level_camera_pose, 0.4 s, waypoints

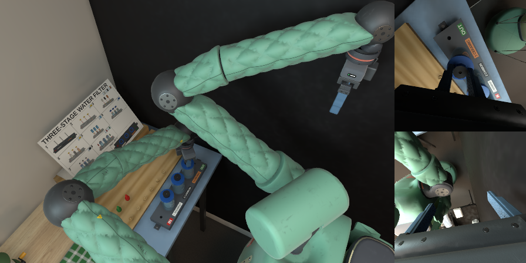R 377 537 569, 0 100 0, 51 0 86, 110. L -63 1045 704, 0 100 0, 31 0 -95, 28. Base. Camera 2059, -1 77 64, 100 2 0
R594634392500600500551500586110 L484761426500600500531500405028 B500500500

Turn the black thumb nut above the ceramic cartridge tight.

L484761426500600500463500407000
